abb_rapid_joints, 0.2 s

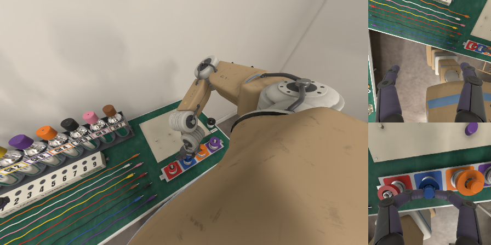R joints 76 36 -120 132 -72 -40 -57, 222 -273 65, 11 -6 -99, -47 -88 0, 17, tips 0 -18 130, 0 16 131. L joints 141 25 -98 114 -84 47 -91, 295 184 447, 0 0 -100, 0 -100 0, 126, tips 0 75 146, 0 -74 147. Torso joints 557. Base. Head -49 51. Camera 67 -58 665, 41 -48 -77, -76 -65 0
T_ROB_R: MoveAbsJ [75.9,36.2,-120.1,132.1,-72.1,-40.4,-57.1], vmax, fine, tool0;
T_ROB_R: g_MoveTo 17.3;
T_ROB_R: Set_thumb [0.0,-18.1,129.6];
T_ROB_R: Set_index [0.0,15.8,130.7];
T_ROB_L: MoveAbsJ [141.3,25.1,-98.0,114.3,-83.9,47.4,-91.5], vmax, fine, tool0;
T_ROB_L: g_MoveTo 126.1;
T_ROB_L: Set_thumb [0.0,74.6,146.0];
T_ROB_L: Set_index [0.0,-74.0,146.6];
Set_torso [556.5];
Set_base [0.0,0.0,0.0];
Set_head [-49.3,50.6];

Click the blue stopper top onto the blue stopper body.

T_ROB_R: MoveAbsJ [76.3,36.1,-120.1,132.8,-72.7,-40.4,-56.1], vmax, fine, tool0;
T_ROB_R: g_MoveTo 2.5;
T_ROB_R: Set_thumb [0.0,7.1,110.5];
T_ROB_R: Set_index [0.0,-20.8,98.4];
T_ROB_L: MoveAbsJ [141.4,25.2,-97.8,114.5,-83.9,47.5,-91.2], vmax, fine, tool0;
